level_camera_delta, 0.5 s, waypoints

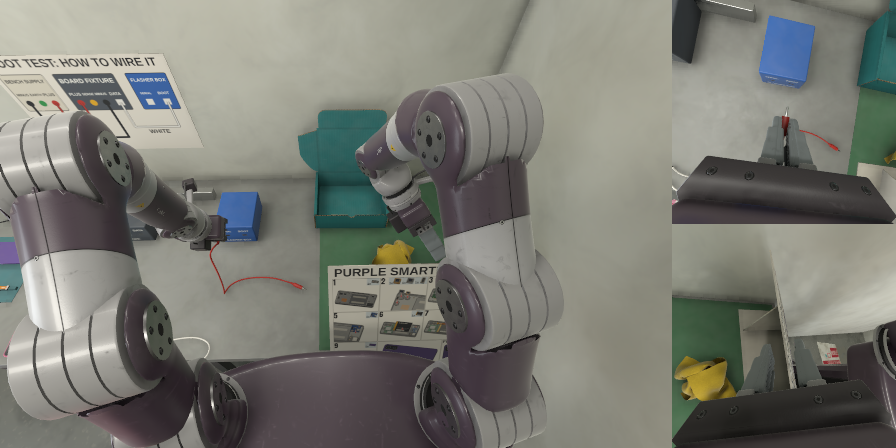R 200 548 332, 56 72 -41, 3 -51 -86, 30. L -289 647 427, -1 91 41, 100 0 3, 9. Base. Head -3 54. Camera 845, 0 81 58, 100 0 0

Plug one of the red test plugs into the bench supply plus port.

R499500500500500500500 L499500500500500500491 B497569500 E501500
